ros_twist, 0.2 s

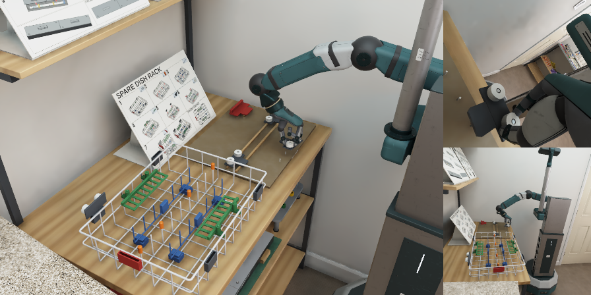R -32 521 85, -14 -8 -99, 38 -92 2, 8, tips 19 31 124, 15 64 125, 7 45 63. Base. Camera -1235 -18 998, 67 46 -58, 57 -82 0

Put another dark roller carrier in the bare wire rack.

twist: {linear: {x: 0.000, y: 0.000, z: 0.000}, angular: {x: 0.00, y: 0.00, z: 0.00}}
gripper: {position: 0.000}
thumb: {thumb_x: 0.000, thumb_y: 0.000, thumb_z: 0.000}
index: {index_x: 0.000, index_y: 0.000, index_z: 0.000}
middle: {middle_x: 0.000, middle_y: 0.000, middle_z: 0.000}
cmd_vel: {linear: {x: 0.038, y: 0.000}, angular: {z: 0.11}}
